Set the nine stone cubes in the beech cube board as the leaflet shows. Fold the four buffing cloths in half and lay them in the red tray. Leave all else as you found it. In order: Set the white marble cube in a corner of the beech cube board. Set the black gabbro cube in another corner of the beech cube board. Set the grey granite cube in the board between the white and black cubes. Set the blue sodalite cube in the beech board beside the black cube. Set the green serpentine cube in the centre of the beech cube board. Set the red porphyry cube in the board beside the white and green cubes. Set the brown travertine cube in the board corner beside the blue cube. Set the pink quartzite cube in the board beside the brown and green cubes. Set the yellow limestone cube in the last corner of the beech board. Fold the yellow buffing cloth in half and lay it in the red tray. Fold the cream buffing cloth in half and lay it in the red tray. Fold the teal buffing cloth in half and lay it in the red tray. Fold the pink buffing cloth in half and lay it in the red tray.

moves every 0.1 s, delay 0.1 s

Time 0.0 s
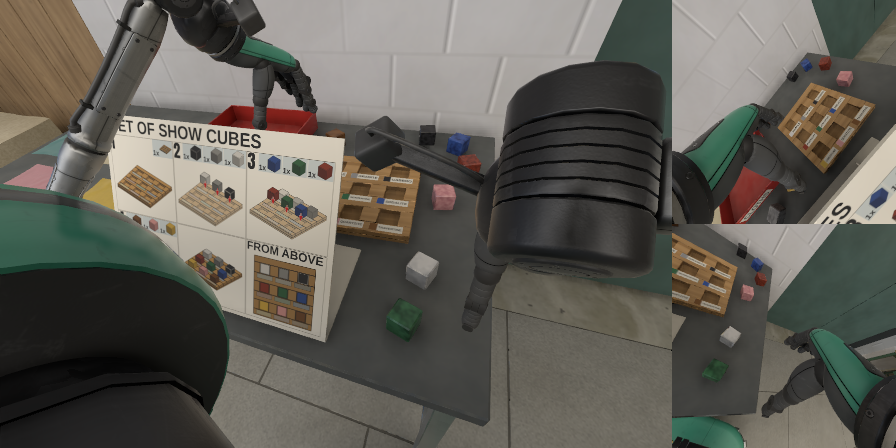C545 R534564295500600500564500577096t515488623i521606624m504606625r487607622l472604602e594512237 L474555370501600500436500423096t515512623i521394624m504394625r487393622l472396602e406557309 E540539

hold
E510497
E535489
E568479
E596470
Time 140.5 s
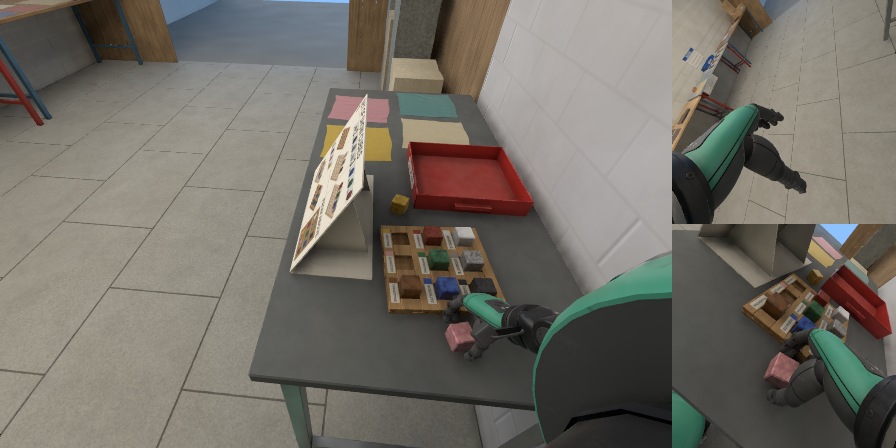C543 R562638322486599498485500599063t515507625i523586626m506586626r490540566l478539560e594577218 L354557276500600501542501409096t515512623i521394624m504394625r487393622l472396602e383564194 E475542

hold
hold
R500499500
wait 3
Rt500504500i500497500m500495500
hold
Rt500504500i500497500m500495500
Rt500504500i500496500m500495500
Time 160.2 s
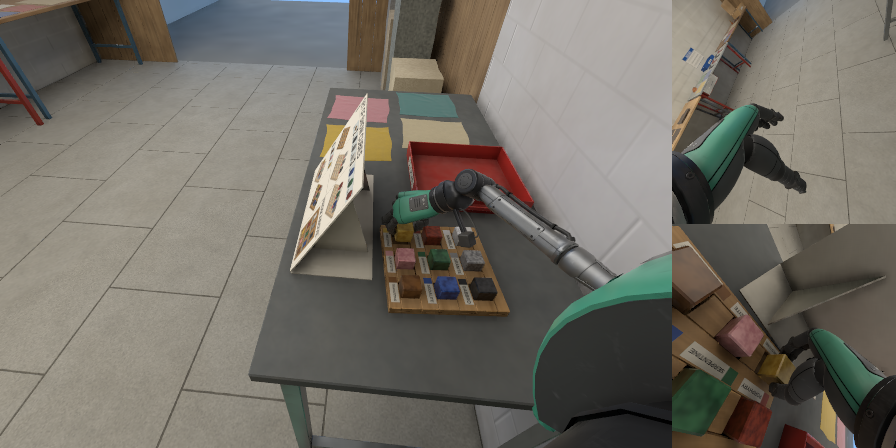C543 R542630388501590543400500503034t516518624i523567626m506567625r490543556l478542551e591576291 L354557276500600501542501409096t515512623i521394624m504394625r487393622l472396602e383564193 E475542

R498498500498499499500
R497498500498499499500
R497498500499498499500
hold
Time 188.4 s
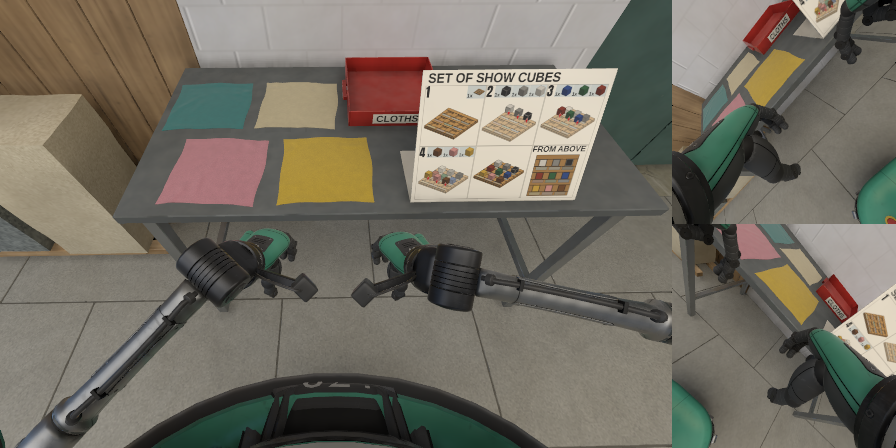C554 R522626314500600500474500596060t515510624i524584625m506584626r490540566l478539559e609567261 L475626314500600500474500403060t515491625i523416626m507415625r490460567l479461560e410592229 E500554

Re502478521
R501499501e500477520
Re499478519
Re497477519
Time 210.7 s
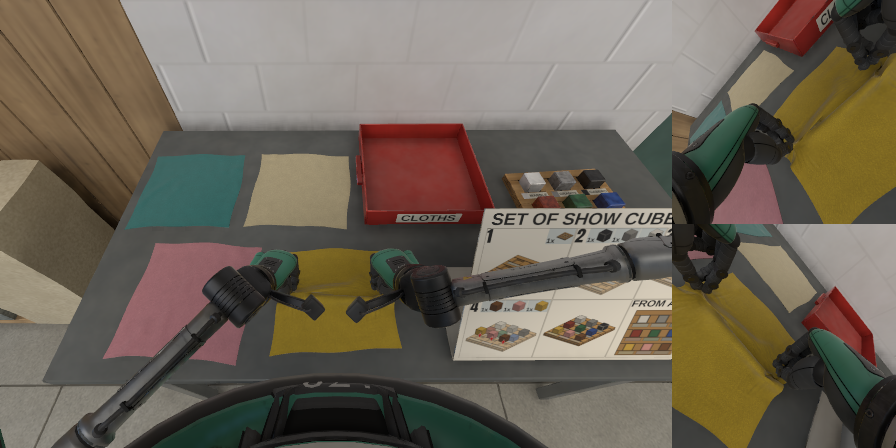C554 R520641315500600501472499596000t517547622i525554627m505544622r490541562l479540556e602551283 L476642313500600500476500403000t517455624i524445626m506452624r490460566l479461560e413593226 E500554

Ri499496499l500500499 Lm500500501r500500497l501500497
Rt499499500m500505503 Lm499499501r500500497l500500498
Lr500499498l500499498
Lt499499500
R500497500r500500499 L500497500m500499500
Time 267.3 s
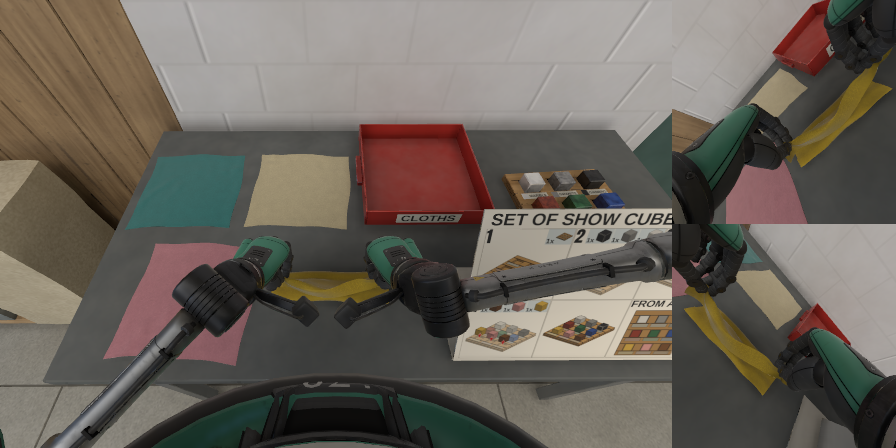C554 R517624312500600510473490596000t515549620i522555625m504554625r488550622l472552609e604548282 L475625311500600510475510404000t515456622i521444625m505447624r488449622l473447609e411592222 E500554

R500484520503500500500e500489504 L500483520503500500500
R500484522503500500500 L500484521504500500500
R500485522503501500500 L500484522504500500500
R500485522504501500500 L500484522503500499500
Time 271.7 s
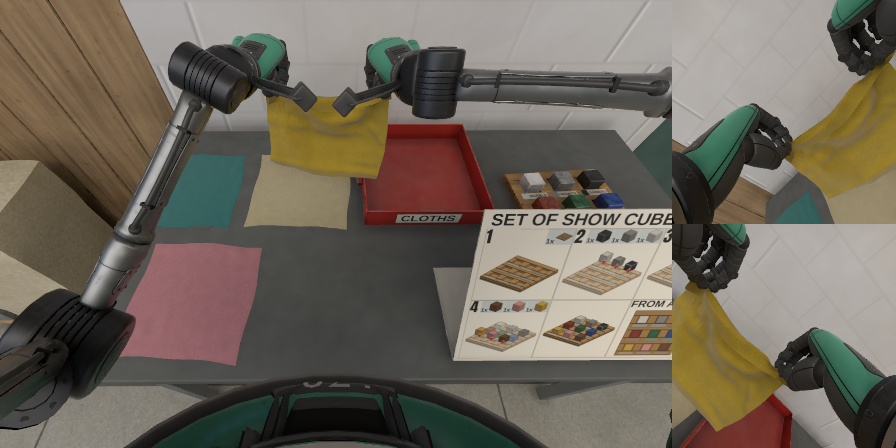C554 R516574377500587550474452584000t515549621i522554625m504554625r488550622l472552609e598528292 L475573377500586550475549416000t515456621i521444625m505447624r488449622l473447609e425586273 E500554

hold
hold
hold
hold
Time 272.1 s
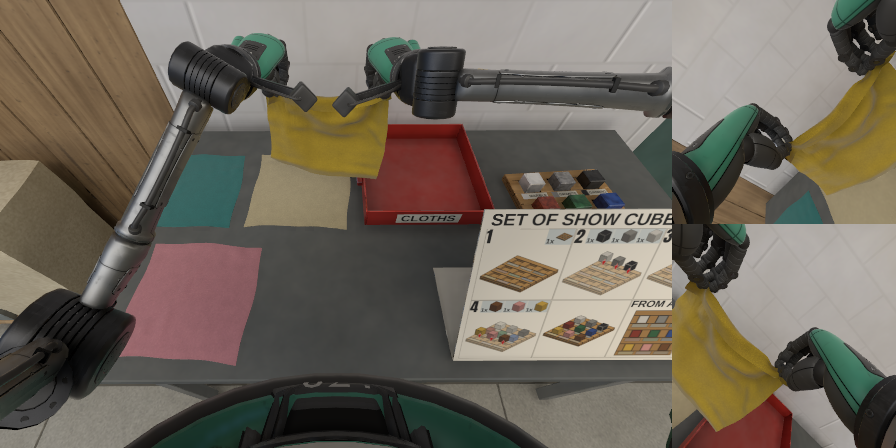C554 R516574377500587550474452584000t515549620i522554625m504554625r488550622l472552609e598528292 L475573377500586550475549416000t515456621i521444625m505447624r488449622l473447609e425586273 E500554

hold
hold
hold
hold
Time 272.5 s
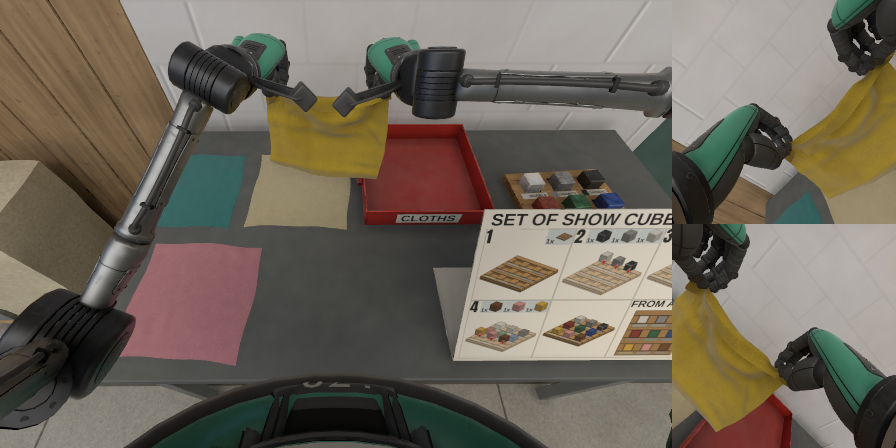C554 R516574377500587550474452584000t515549620i522554625m504554625r488550622l472552609e598528292 L475573377500586550475549416000t515456621i521444625m505447624r488449622l473447609e425586273 E500554

hold
hold
hold
hold
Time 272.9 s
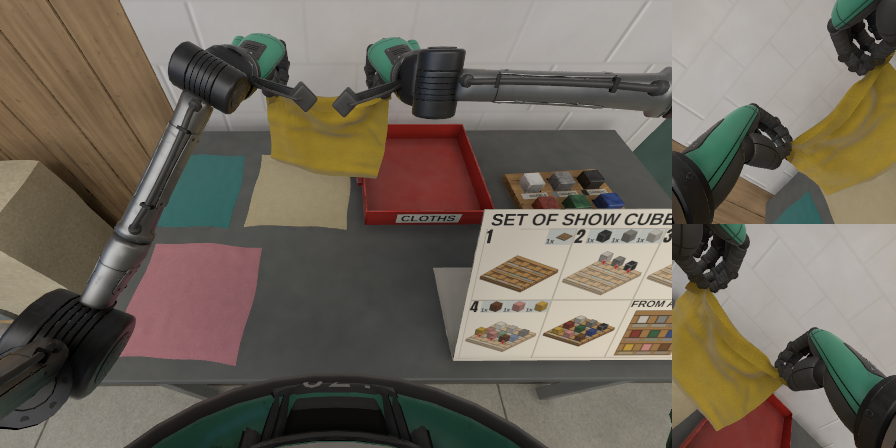C554 R516574377500587550474452584000t515549620i522554625m504554625r488550622l472552609e598528292 L475573377500586550475549416000t515456621i521444625m505447624r488449622l473447609e425586273 E500554

hold
hold
hold
hold
Re499492501
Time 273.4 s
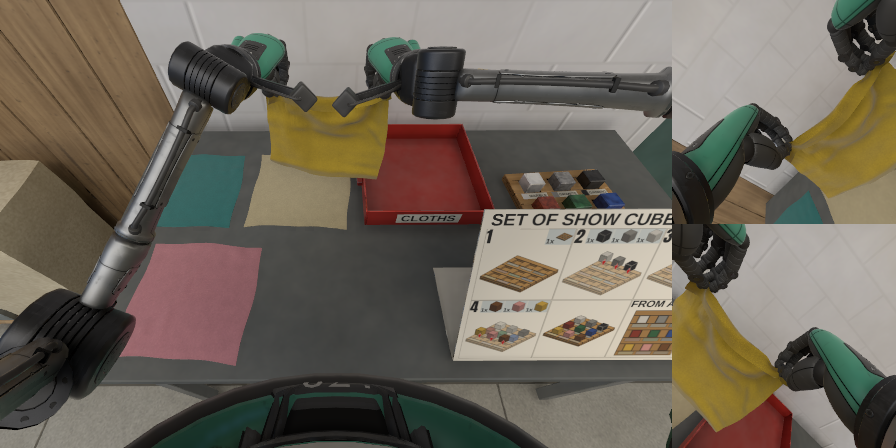C554 R516574377500587550474452584000t515549620i522554625m504554625r488550622l472552609e598528292 L475573377500586550475549416000t515456621i521444625m505447624r488449622l473447609e425586273 E500554

Re497484502 Le497498502
Re495480503
R499498500e496481502
Re497490501
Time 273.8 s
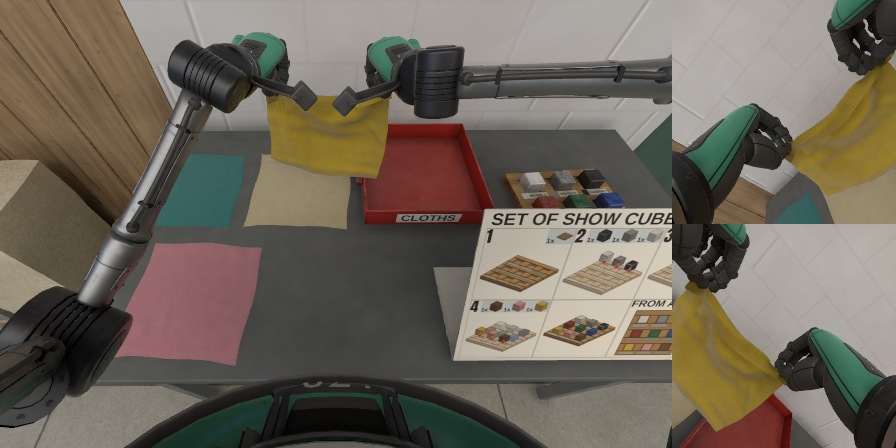C554 R516573377500587550474452584000t515549621i522554625m504554625r488550622l472552609e596522293 L475573377500586550475549416000t515456621i521444625m505447624r488449622l473447609e424585273 E500554

hold
hold
hold
hold
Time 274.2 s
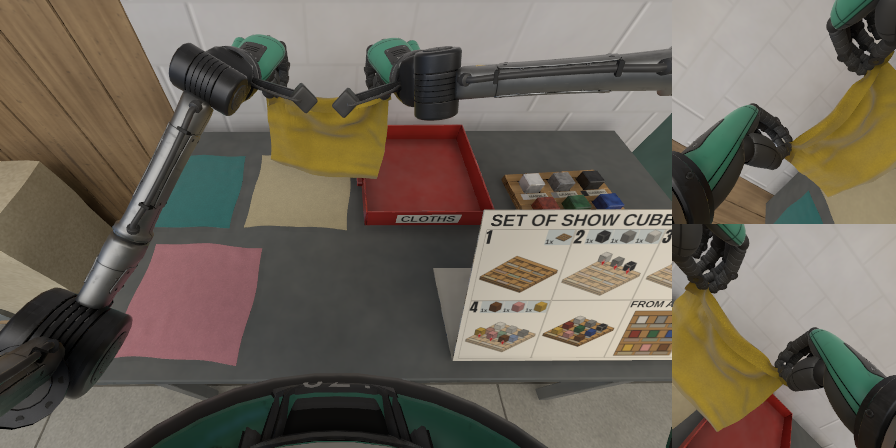C554 R516574377500587550474452584000t515549621i522554625m504554625r488550622l472552609e596521293 L475574377500586550475549416000t515456621i521444625m505447624r488449622l473447609e424586273 E500554

hold
hold
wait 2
B500495500
B500485500
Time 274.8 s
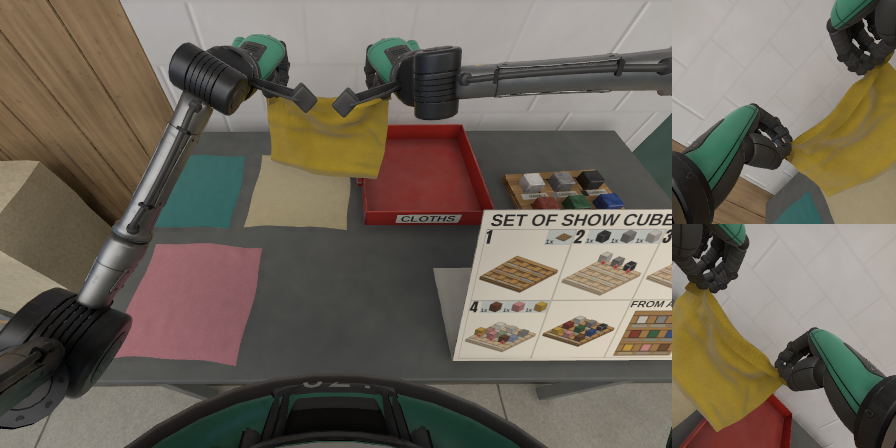C554 R516574377500587550473452584000t515549621i522554625m504554625r488550622l472552609e596521293 L475574377500586550475549416000t515456621i521444625m505447624r488449622l473447609e424586273 E500554

B500474501
B501465501
B501457501
B501451501
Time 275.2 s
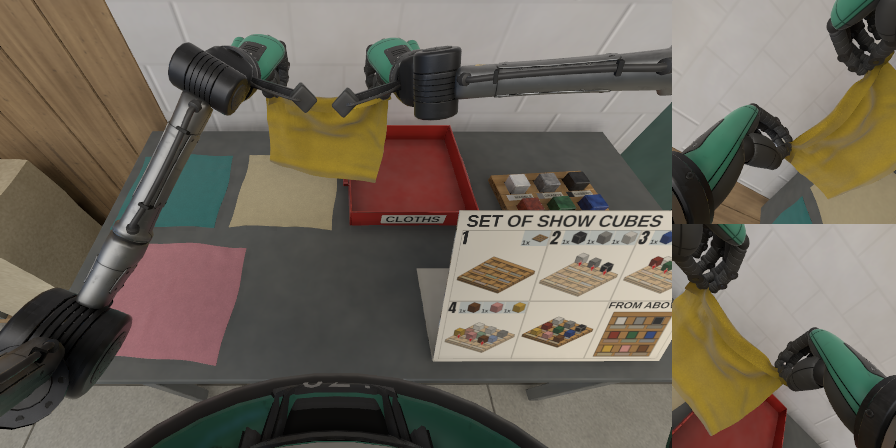C554 R516574377500587550473452584000t515549620i522554625m504554625r488550622l472552609e594521293 L475574377500586550475549416000t515456621i521444625m505447624r488449622l473447609e423586273 E500554

B501448501
B501447501
B501447501
B500450501
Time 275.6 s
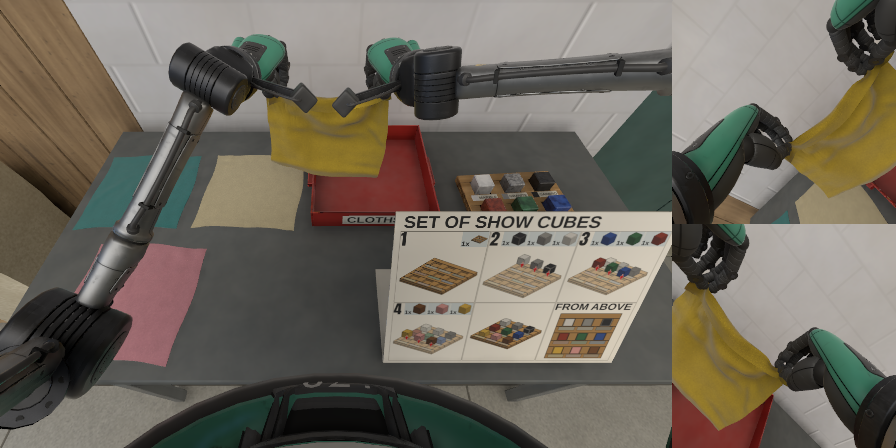C554 R516574377500587550474452584000t515549621i522554625m504554625r488550622l472552609e596521293 L475574377500586550475549416000t515456621i521444625m505447624r488449622l473447609e424586273 E500554

B500455501
B501462501
B501471500
B500481500
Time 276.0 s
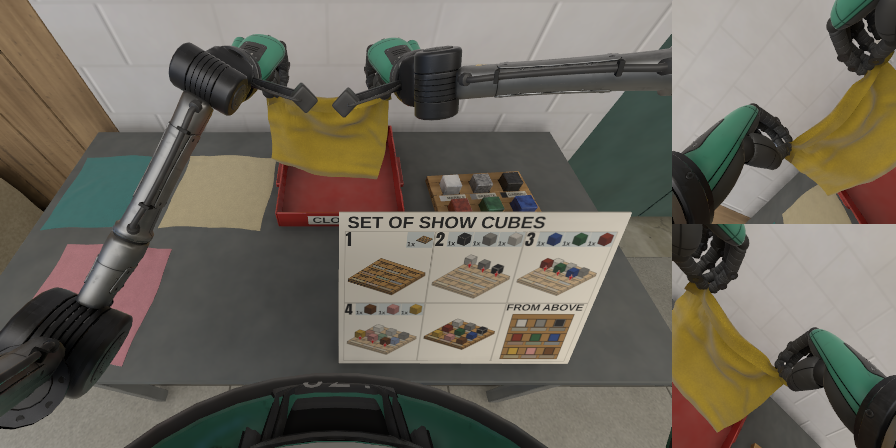C554 R516574377500587550474452584000t515549621i522554625m504554625r488550622l472552609e593521293 L475574377499586550475549416000t515456621i521444625m505447624r488449622l473447609e422586273 E500554

B500492500
hold
hold
hold
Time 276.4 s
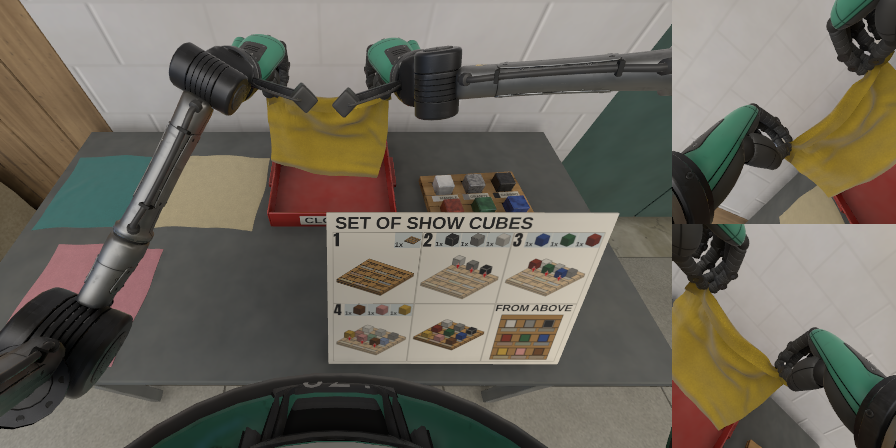C554 R516574377500587550474452584000t515549621i522554625m504554625r488550622l472552609e595521293 L475574377499586550475549416000t515456621i521444625m505447624r488449622l473447609e424586273 E500554

hold
hold
hold
hold
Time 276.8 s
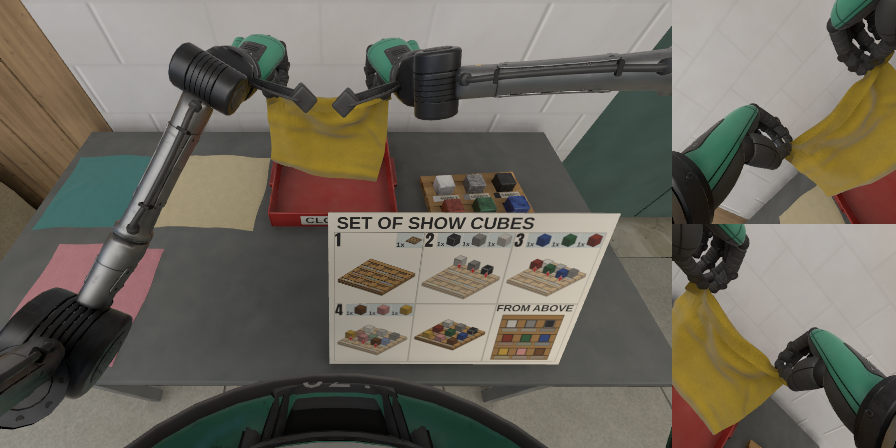C554 R516574377500587550474452584000t515549621i522554625m504554625r488550622l472552609e595521293 L475574377500586550475549416000t515456621i521444625m505447624r488449622l473447609e424586273 E500554

hold
hold
hold
hold
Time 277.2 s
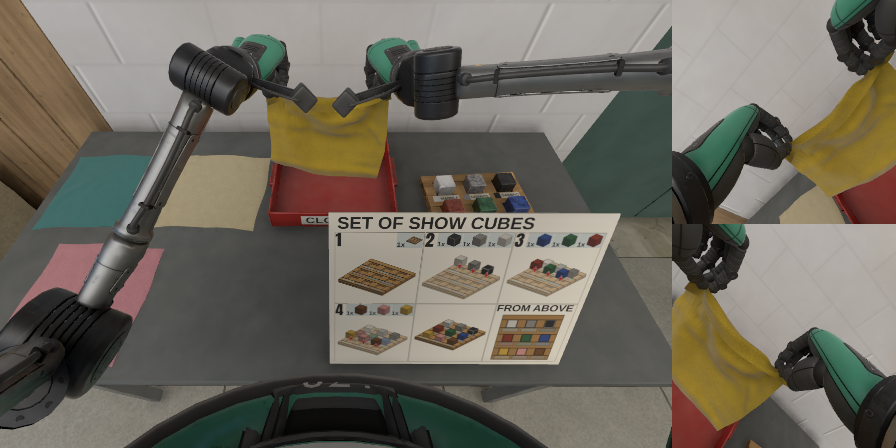C554 R516574377500587550473452584000t515549621i522554625m504554625r488550622l472552609e596521293 L475574377500586550475549416000t515456621i521444625m505447624r488449622l473447609e425586273 E500554

hold
hold
hold
hold
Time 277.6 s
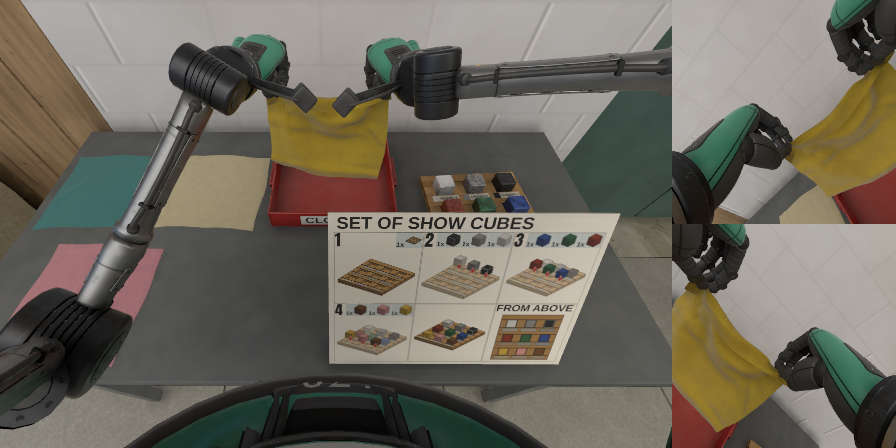C554 R516574377500587550474452584000t515549621i522554625m504554625r488550622l472552609e596521293 L475574377500586550475549416000t515456621i521444625m505447624r488449622l473447609e424586273 E500554

hold
hold
hold
hold
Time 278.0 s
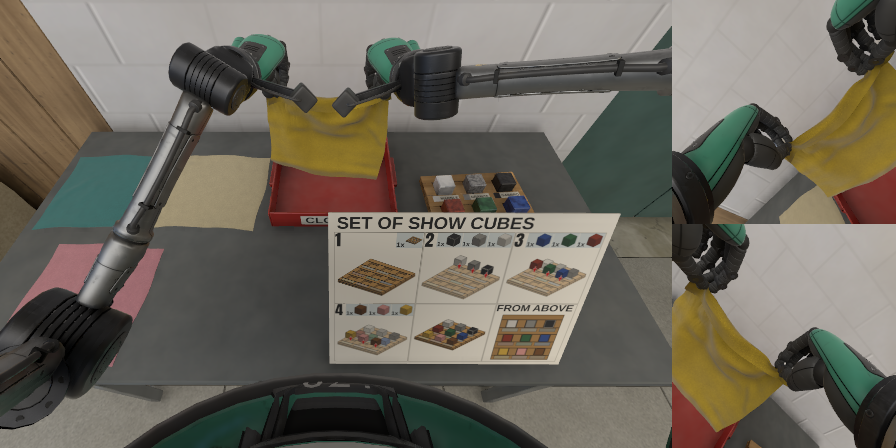C554 R516574377500587550473452584000t515549621i522554625m504554625r488550622l472552609e596521293 L475574377500586550475549416000t515456621i521444625m505447624r488449622l473447609e424586273 E500554

hold
hold
R503503494499500500500 L503503494499500500500
R506507489497500500500 L506507489497500500500
R508511484496500500500 L508511485496500500500
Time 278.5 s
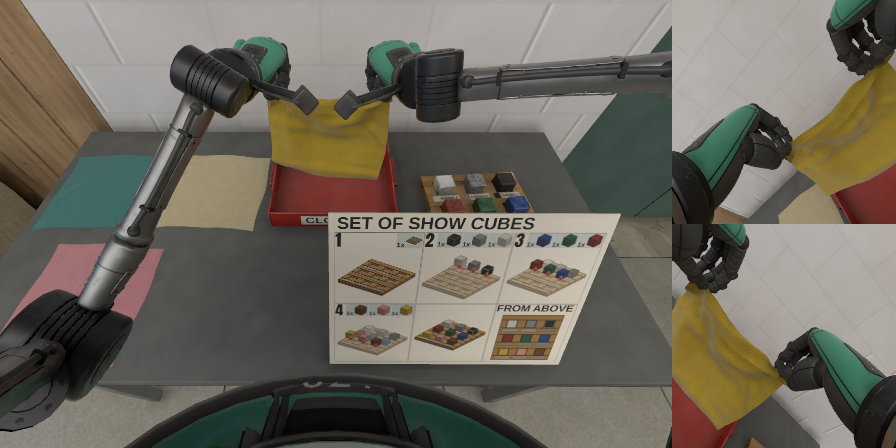C554 R517575376500587549473453584000t515549621i522554625m504554625r488550622l472552609e596521293 L476575376500587549475548416000t515456621i521444625m505447624r488449622l473447609e425586272 E500554

R508514483495501500500 L508514483495501500500
R507517485495501500500 L507517485494501501500
R504518489495500500500 L505518489494501501500
R502519492494500500500e500504500 L502519493494500500500
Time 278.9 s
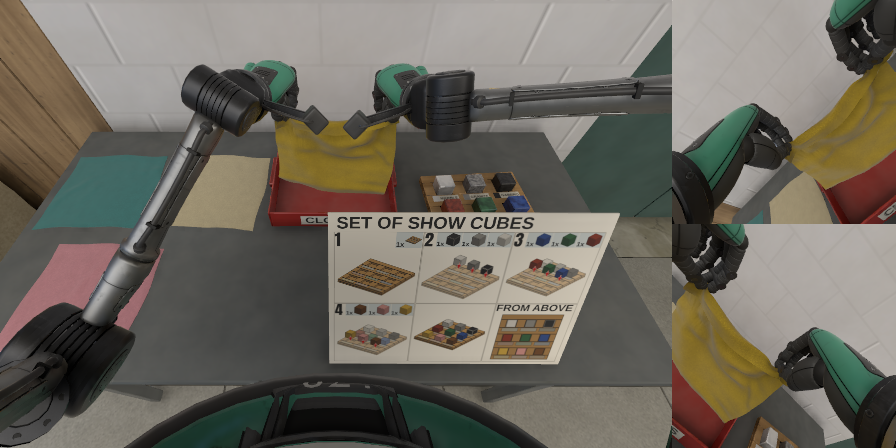C554 R520581370500590543474458587000t515549621i522554625m504554625r488550622l472552609e600523290 L478581370500590543474542413000t515456621i521444625m505447624r488449622l473447609e425588270 E500554

R501521495494500500500e498501502 L500521495494500500500t503481491
R500522497494500500500 L500522496495500500500
R500524497494500500500 L500524497494500500500
R500517498496500500500 L500517499495500500500
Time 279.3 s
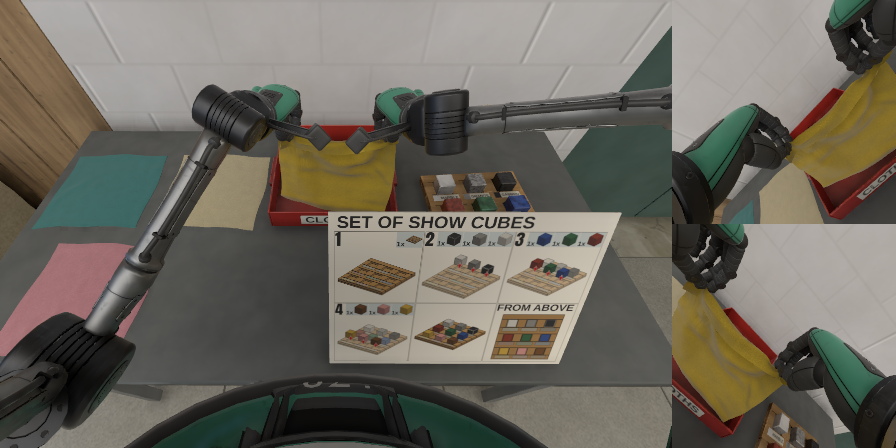C554 R520591367500594534474467591000t515549621i522554625m504554625r488550622l472552609e599524291 L479591367500594535474533409000t515455622i521444625m505447624r488449622l473447609e425590267 E500554

R501513499497500500500 L500513500497500500500
R500507499 L500507500
hold
hold
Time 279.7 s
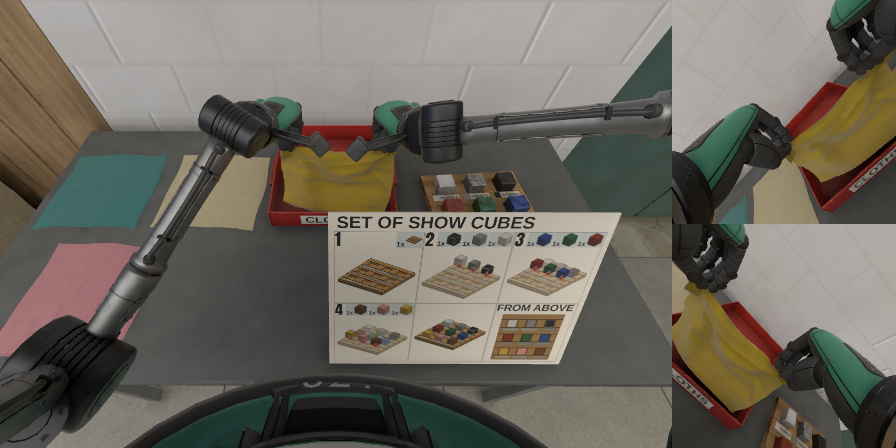C554 R520596366500595531474470592000t515549621i522554625m504554625r488550622l472552609e598526292 L479596366500595531474530408000t515455622i521444625m505446624r488449622l473447609e426590266 E500554

hold
hold
hold
R500499501
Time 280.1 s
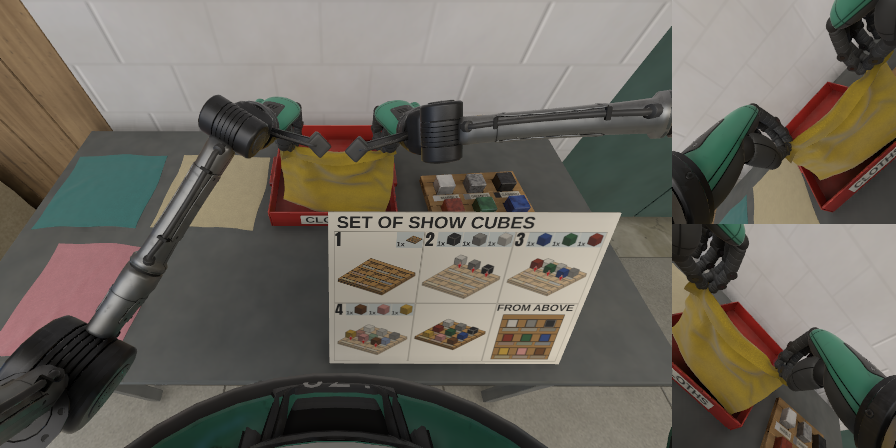C554 R520596366500595531474470592000t515549621i522554625m504554625r488550622l472552609e598526292 L479596366500595531474530408000t515455622i521444625m505446624r488449622l473447609e426590266 E500554

L499499500
hold
hold
hold
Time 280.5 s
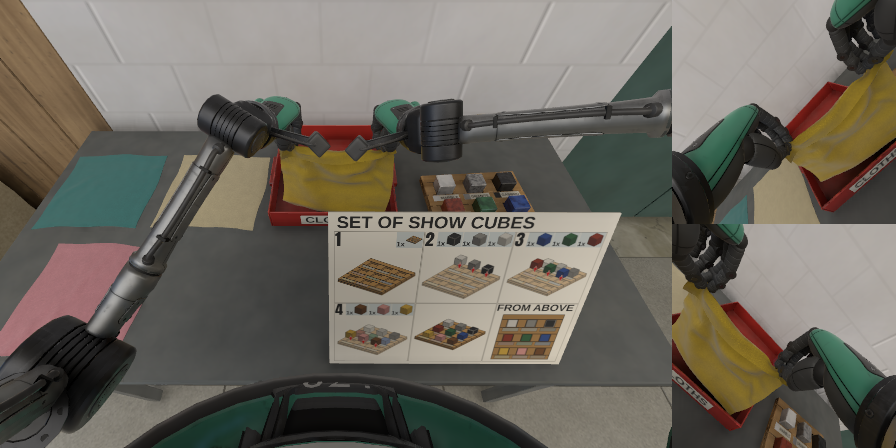C554 R520596366500595531474470592000t515549621i522554625m504554625r488550622l472552609e598526292 L479596366500595531474530408000t515455622i521444625m505446624r488449622l473447609e426590266 E500554

hold
hold
hold
hold
hold
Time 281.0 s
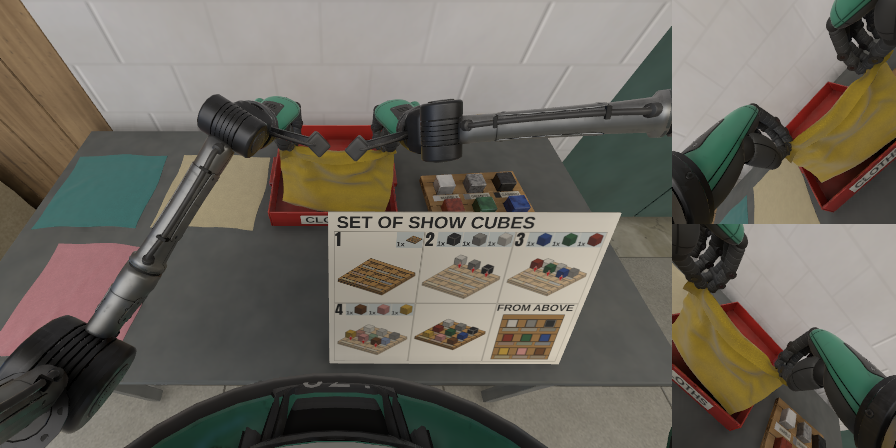C554 R520596366500595531474470592000t515549621i522554625m504554625r488550622l472552609e598526292 L479596366500595531474530408000t515455622i521444625m505446624r488449622l473447609e426590266 E500554

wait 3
R500500500
R499503504 L500502503
R498506508 L499506508
R498509512 L498509513
R498510515 L498511516500500499500
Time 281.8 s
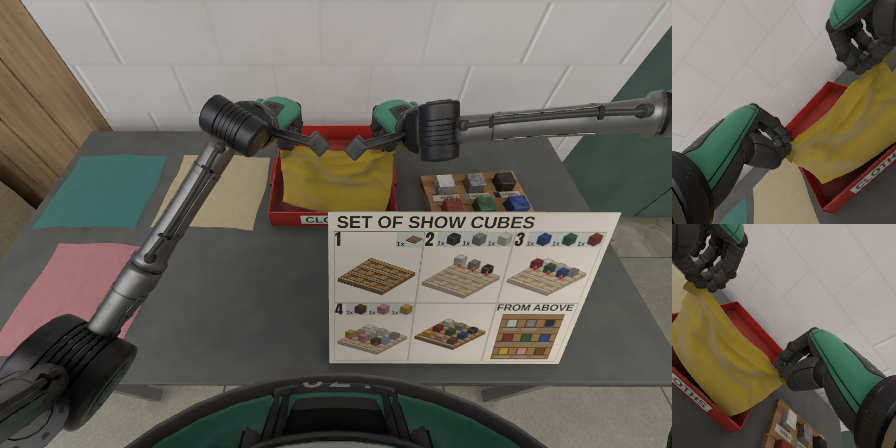C554 R520597368500595531474470592000t515549621i522554625m504554625r488550622l472552609e597527293 L479597368500595531474530408000t515455622i521444625m505446624r488449622l473447609e426590267 E500554

R499510517e489503507 L499510517
R500509518 L500509517
R501508518 L500508518500500500500
R501509517 L500509518
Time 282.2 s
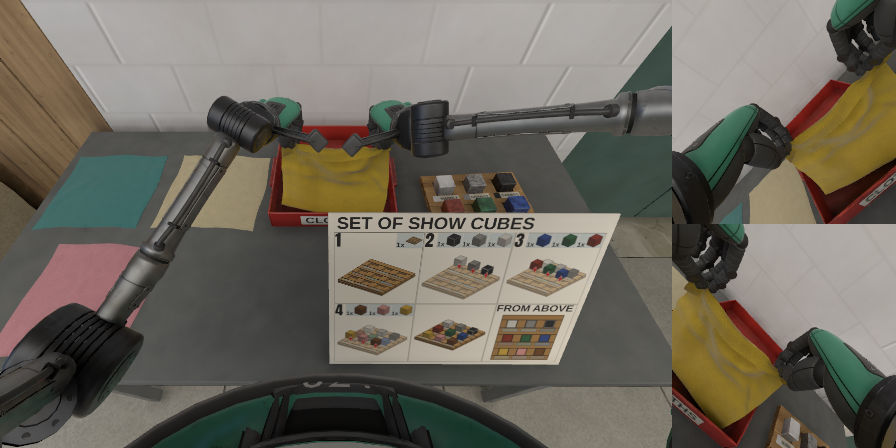C554 R520602376500595531474470592000t515549621i522554625m504554625r488550622l472552609e593529296 L478602375500595531474530408000t515455622i521444625m505446624r488449622l473447609e428589270 E500554

R500508518 L501508518
R500509518 L500509517
R499509517501500500500 L499510517
R499510516e487506506 L499510517501500500500
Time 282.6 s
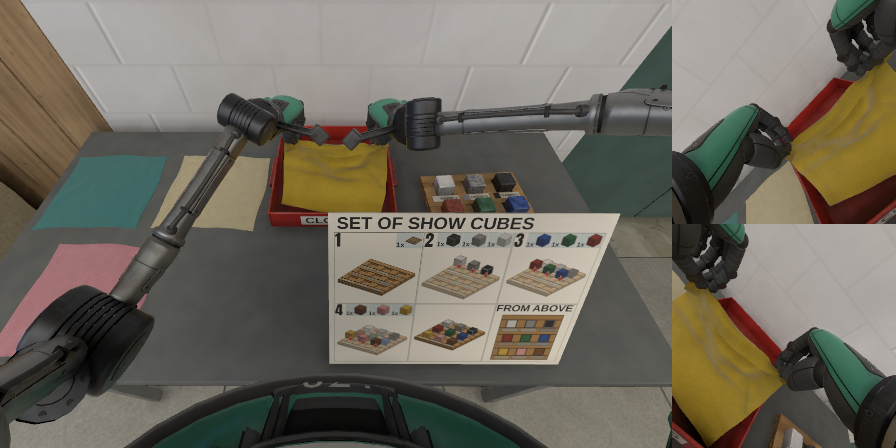C554 R520606384500595530474471592000t515549621i522554625m504554625r488550622l472552609e588532298 L478606383500595530474529408000t515455622i521444625m505446624r488449622l473447609e430586274 E500554

R498511516501500500500e487506505 L499511516
R499510516502500500500e487508505 L499510515502500500500e499493509
R499508512 L499508511e496492508
R499506507 L498505508e496493506
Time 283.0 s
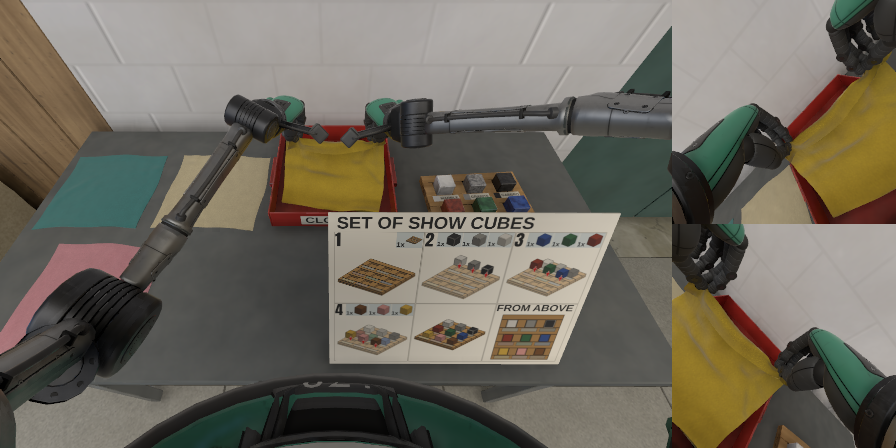C554 R519610390500595532474469592000t515549621i522554625m504554625r488550622l472552609e582535300 L478610390500595531474530408000t515455622i521444625m505446624r488449622l473447609e432584279 E500554

R499503503 L499503504
hold
hold
hold
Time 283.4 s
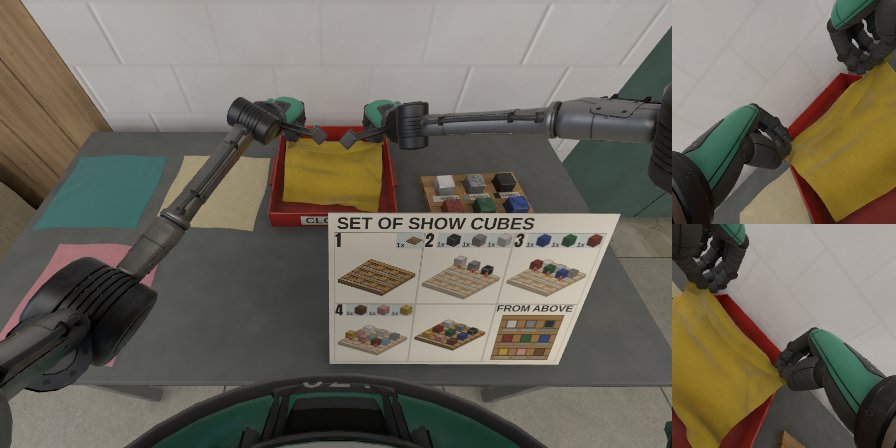C554 R519613393500595532474469591000t515549621i522554625m504554625r488550622l472552609e580537301 L477612393500595532474531409000t515455622i521444625m505446624r488449622l473447609e431582280 E500554

hold
hold
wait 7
R500502504 L500502503501500500500
R500504508501500500500 L499504507
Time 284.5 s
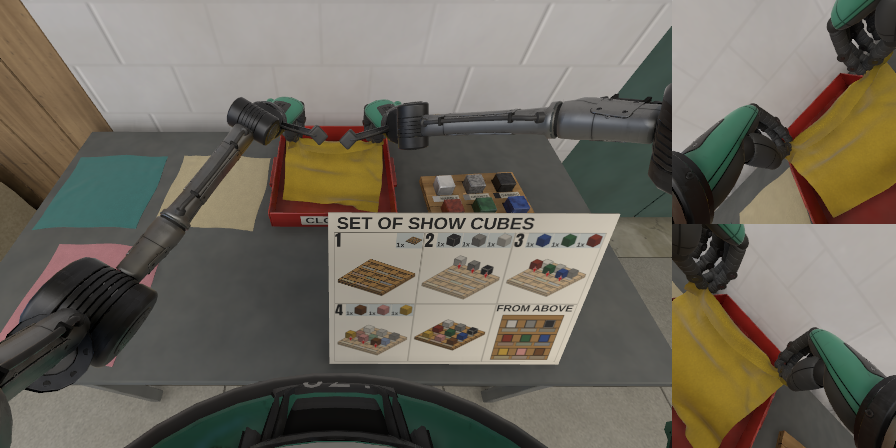C554 R519612393500595532474469591000t515549621i522554625m504554625r488550622l472552609e580537301 L477612393500595532474531409000t515455622i521444625m505446624r488449622l473447609e431582280 E500554

R499506511502500499500 L499506511502500500500
R499507514503500499500 L499508514503500500500
R499508515503500500500 L499508515503500500500
R499509514503500500500 L499508514503500500500
